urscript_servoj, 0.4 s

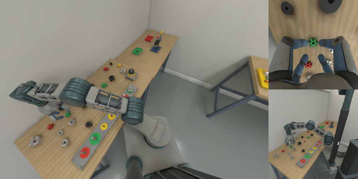R joints -45 -26 51 56 0 73 -108, 336 602 67, 0 -1 -100, -100 2 0, 50, tips 0 -35 157, 35 0 157, 0 35 157, -35 0 157. Torso joints 578. Base. Head -12 56. Camera 9 149 688, 54 -12 -83, -21 -98 0
servoj([-0.7924, -0.4613, 0.8882, 0.9768, 0.0087, 1.2826, -1.8792])
rq_move(175)
set_thumb([0.000, -0.035, 0.157])
set_index([0.035, 0.000, 0.157])
set_middle([0.000, 0.035, 0.157])
set_ring([-0.035, 0.000, 0.157])
set_torso([0.578])
set_base([0.000, 0.000, 0.0000])
set_head([-0.2149, 0.9792])

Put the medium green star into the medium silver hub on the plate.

servoj([-0.7854, -0.4692, 0.8947, 0.9919, 0.0086, 1.2558, -1.8772])
rq_move(174)
set_index([0.034, 0.000, 0.158])
set_ring([-0.034, 0.000, 0.157])
set_base([0.000, 0.000, -0.0002])
set_head([-0.2119, 0.9762])
